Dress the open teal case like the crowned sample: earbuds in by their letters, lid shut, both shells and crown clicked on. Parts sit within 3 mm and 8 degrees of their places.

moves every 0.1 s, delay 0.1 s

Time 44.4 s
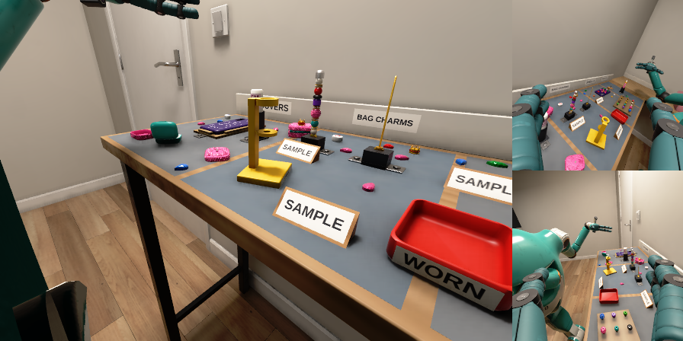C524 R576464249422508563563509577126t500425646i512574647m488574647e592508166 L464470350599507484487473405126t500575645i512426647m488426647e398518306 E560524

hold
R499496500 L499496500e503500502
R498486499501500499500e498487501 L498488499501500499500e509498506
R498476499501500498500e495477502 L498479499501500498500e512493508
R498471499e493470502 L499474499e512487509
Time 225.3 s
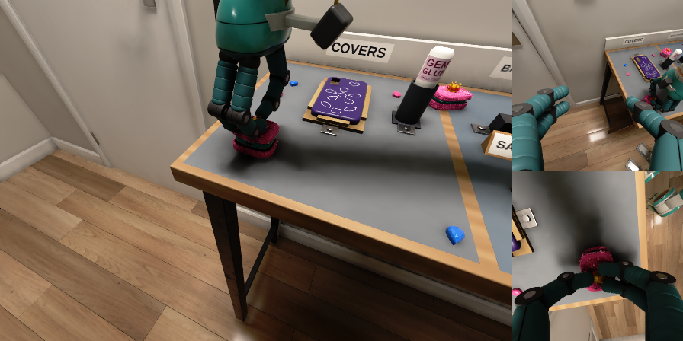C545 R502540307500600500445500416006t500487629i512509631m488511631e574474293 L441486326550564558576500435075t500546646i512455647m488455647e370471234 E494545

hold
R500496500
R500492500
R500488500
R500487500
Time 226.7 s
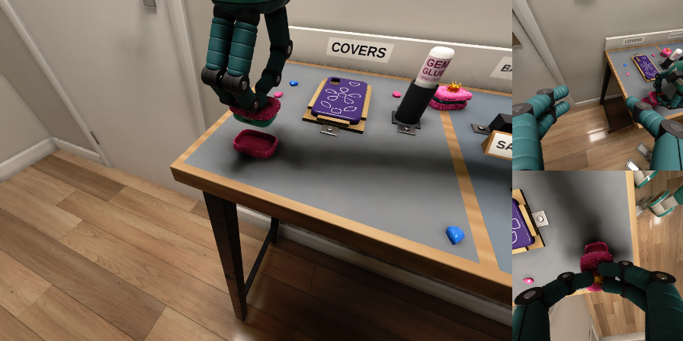C545 R502532307500600500445500416006t500487629i512509631m488511631e575470293 L441486326550564558576500435075t500546646i512455647m488455647e370471234 E494545

R501511500499497500500
R501512500
R500512500500499500500
R499510500
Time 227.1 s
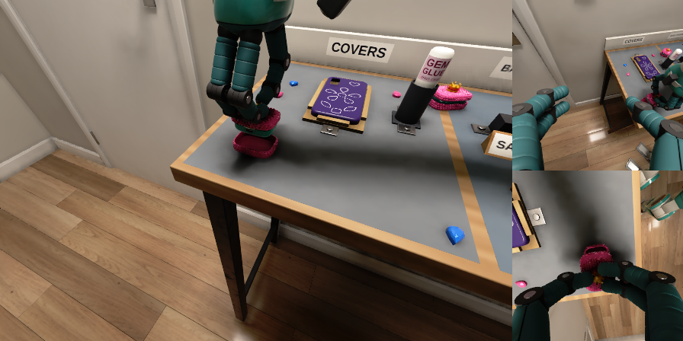C545 R502536307500600498449499414006t500486630i512508631m488511631e575472293 L441486326550564558576500435075t500546646i512455647m488455647e370471234 E494545

R500507500
R500506500
R500505500
R500505500
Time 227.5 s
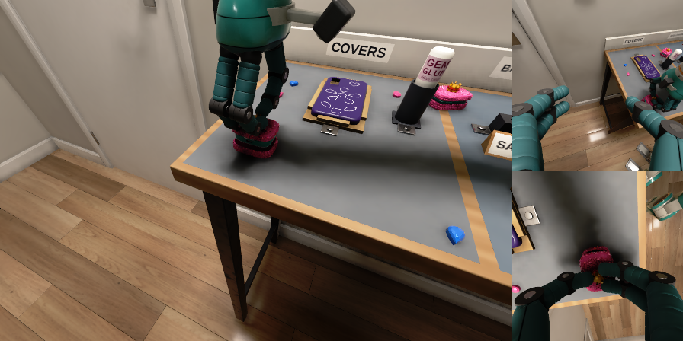C545 R502540307500600499449499414006t500486630i512508631m488511631e574474293 L441486326550564558576500435075t500546646i512455647m488455647e370471234 E494545

R500504500
R500504500
R500503500
R500503500
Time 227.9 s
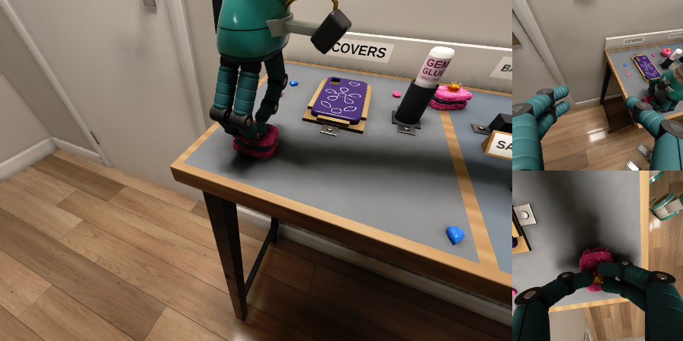C545 R502542307500600499449499414006t500486630i512508631m488511631e574475293 L441486326550564558576500435075t500546646i512455647m488455647e370471234 E494545

hold
Ri500498499
hold
Rm500495497
Rm500496498
Rt500501500i500499500m500499499
R501501500t500499500i500501500m500501500
Rt500497500i500502500m500502500
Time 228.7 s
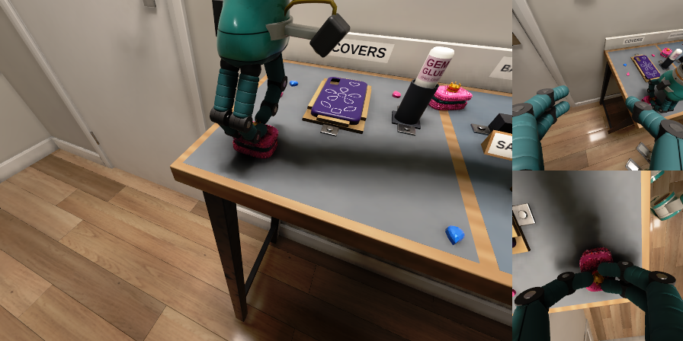C545 R502542307500600499449499414006t500486630i512509631m488511631e574475293 L441486326550564558576500435075t500546646i512455647m488455647e370471234 E494545

Rt500496500i500504500m500504500
R500500500t500495500i500505500m500505500
Ri500508500m500506500
Rm500504500
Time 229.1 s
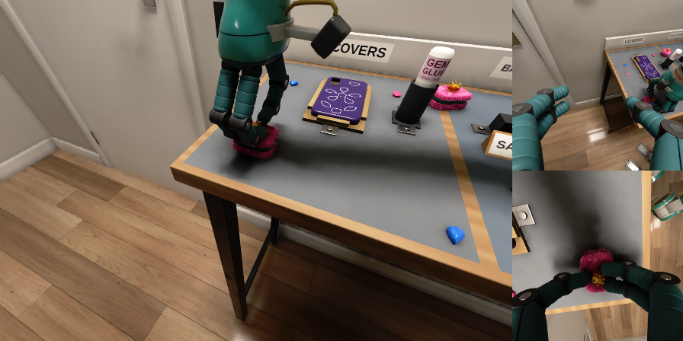C545 R502542307500600499449499414015t500482630i512513631m488516631e574475293 L441486326550564558576500435075t500546646i512455647m488455647e370471234 E494545

hold
R500499500
R500496500
R500492500
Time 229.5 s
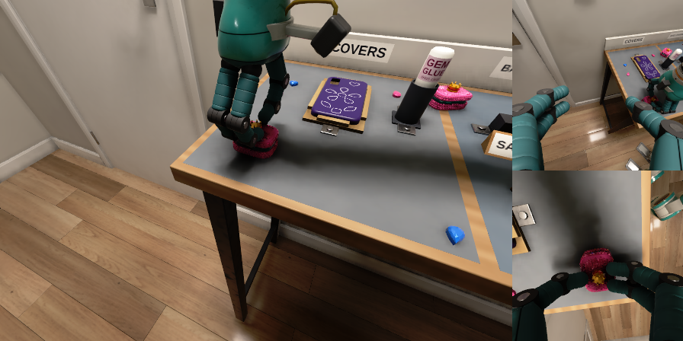C545 R502542307500600499449499414021t500480630i512518631m488519631e574475293 L441486326550564558576500435075t500546646i512455647m488455647e370471234 E494545

R500490500
R500491499501500500500t500506500i500496500m500495500
R499494499i500495500
R499497500t500506500i500495500m500495500
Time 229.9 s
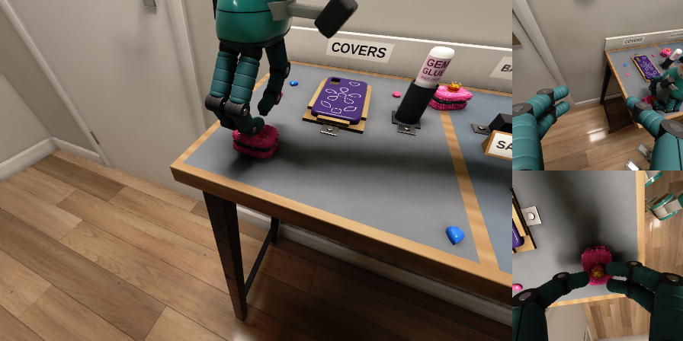C545 R502538307500600500449500414016t500483630i512516631m488517631e575473293 L441486326550564558576500435075t500546646i512455647m488455647e370471234 E494545

R499500500t500504500i500495500m500494500
R499502500i500495500m500494500
R500503500t500503500i500495500m500494500
R500503500t500503500i500495500m500494500
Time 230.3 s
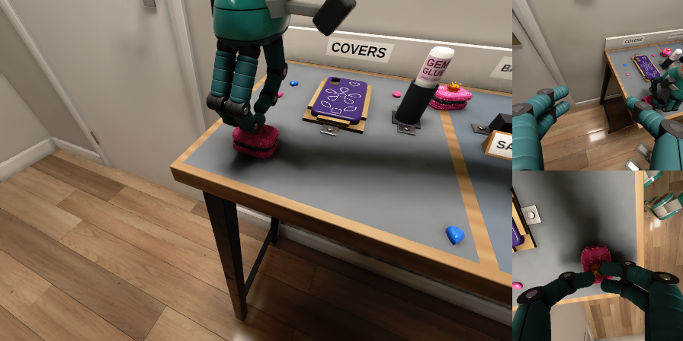C545 R502538307500600500449500414005t500488630i512510631m488510631e574473293 L441486326550564558576500435075t500546646i512455647m488455647e370471234 E494545

R500502500t500504500i500495500m500495500
Rt500504500i500496500
Rt500500499i500499499m500499499
Rt500502498i500498499m500497498
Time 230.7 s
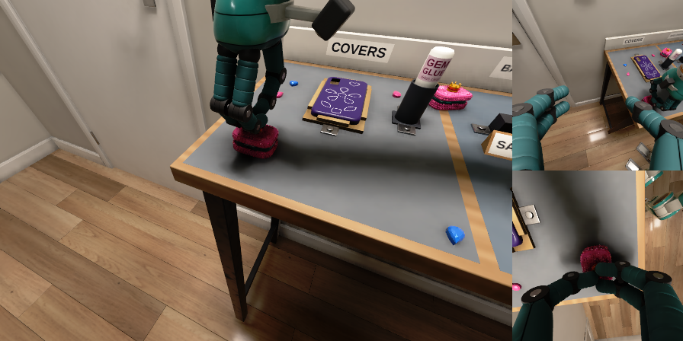C545 R502539307500600500449500414000t500492629i512505630m488504630e574473293 L441486326550564558576500435075t500546646i512455647m488455647e370471234 E494545

Rt500503498i500497499m500497498
R500502500i500497499
R501504500
R501505500t500501500i500499500m500499500
R500504500
R500504500
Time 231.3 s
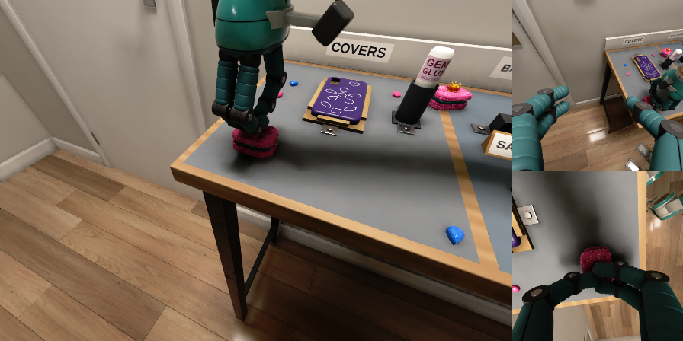C545 R502540307500600500449500414000t500494628i512503630m488503630e574474293 L441486326550564558576500435075t500546646i512455647m488455647e370471234 E494545

R501505500t500501499i500499499m500498499
hold
hold
hold
hold
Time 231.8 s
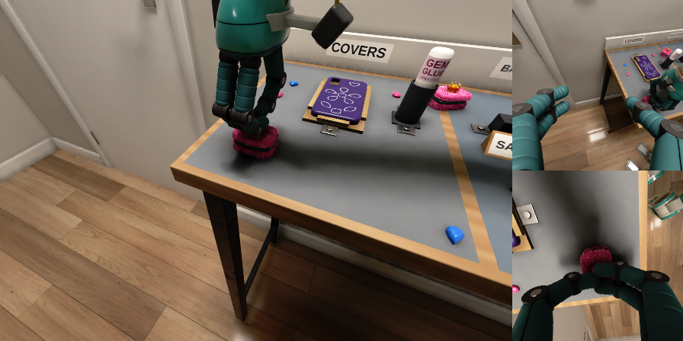C545 R502540307500600500449500414000t500494627i512503630m488503629e574474293 L441486326550564558576500435075t500546646i512455647m488455647e370471234 E494545

R501505500
R501506500
R501507499
hold
R501508499
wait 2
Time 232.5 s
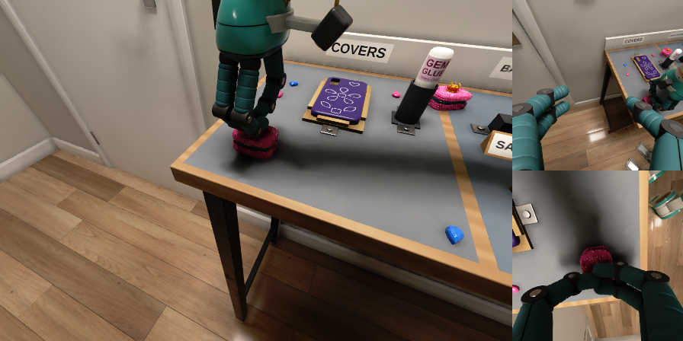C545 R502541307500600500449500414000t500494627i512503629m488502628e574474293 L440486326550564558576500435075t500546646i512455647m488455647e370471234 E494545

R501509499
hold
R502510499
R502511499
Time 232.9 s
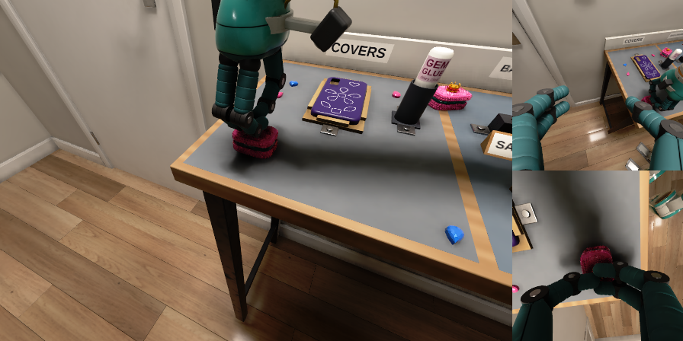C545 R502541308500600500449500414000t500494626i512503629m488502628e574475293 L441486326550564558576500435075t500546646i512455647m488455647e370471234 E494545

hold
hold
R502511499
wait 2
R502512499
hold
R502513499
R502514499
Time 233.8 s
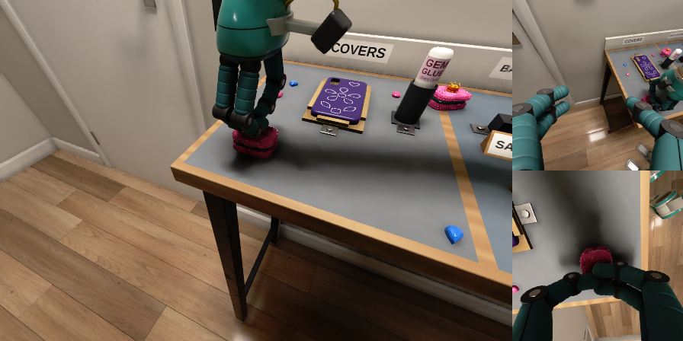C545 R502541308499600501449500414000t500494626i512503629m488502627e574475293 L441486326550564558576500435075t500546646i512455647m488455647e370471235 E494545

hold
R502515499
hold
hold
R503516499
hold
R503517498
hold
R503518498
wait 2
R503514499
R503509499
R502504499
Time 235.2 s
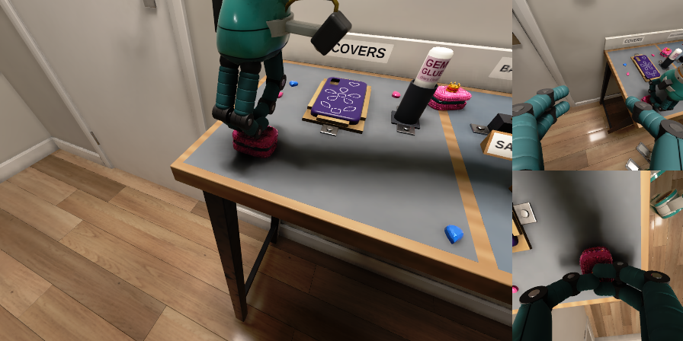C545 R502541308499600501449500414000t500493625i512503628m488502627e575475293 L440486326550564558576499435075t500546646i512455647m488455647e370471235 E494545

R501499499
R500495499
R500492499m500499501
R500494500t500498501i500503501m500503501
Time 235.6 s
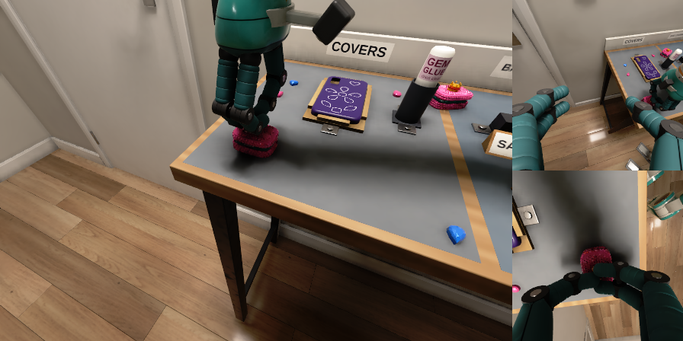C545 R502539307500600500449500414000t500494628i512503630m488503629e574474293 L441485326550564558576500435075t500546646i512455647m488455647e370471234 E494545

R499498500t500491501i500510501m500511501
Rt500487503i500515501m500516501
Rt500489501
Ri500508500m500508500
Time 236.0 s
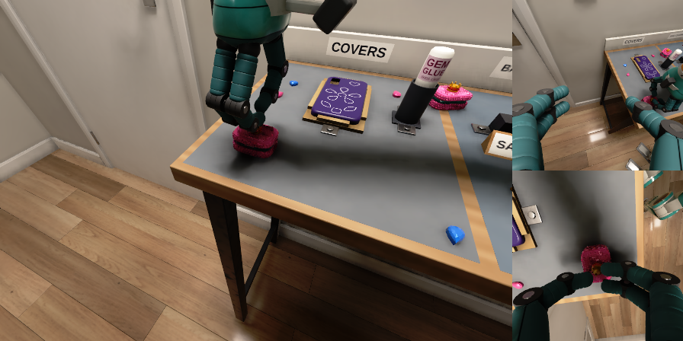C545 R502538307500600500449500414013t500484630i512514631m488514631e574473293 L441485326550564558576500435075t500546646i512455647m488455647e370471234 E494545

hold
hold
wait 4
R501502500
hold
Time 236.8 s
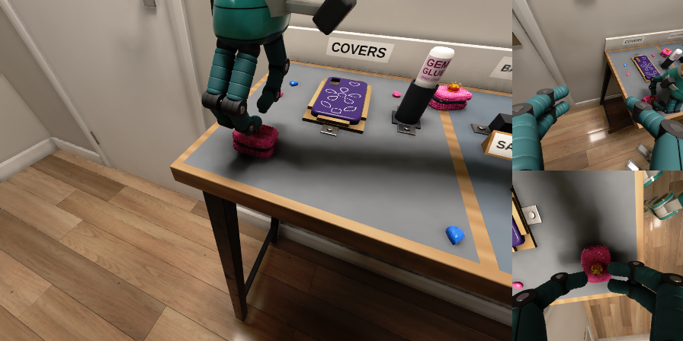C545 R502538307500600500449500414022t500480630i512519631m488519631e574473293 L441486326550564558576500435075t500546646i512455647m488455647e370471234 E494545

hold
hold
R500504500
R500507500
R500508500
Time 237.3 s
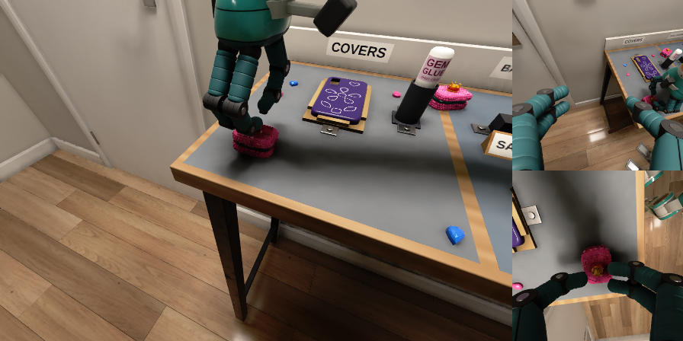C545 R502539307500600500449500414022t500480630i512519631m488519631e574473293 L441486326550564558576500435075t500546646i512455647m488455647e370471234 E494545

R500508501
R500507500
R500505500
R500503500
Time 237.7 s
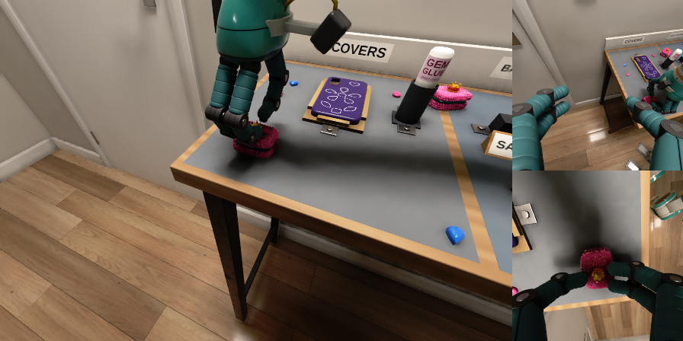C545 R502542307500600500449500414022t500480630i512519631m488519631e574475293 L441486326550564558576500435075t500546646i512455647m488455647e370471234 E494545

hold
hold
Rt500506500i500496500m500496500
Rt500507500i500495500m500495500
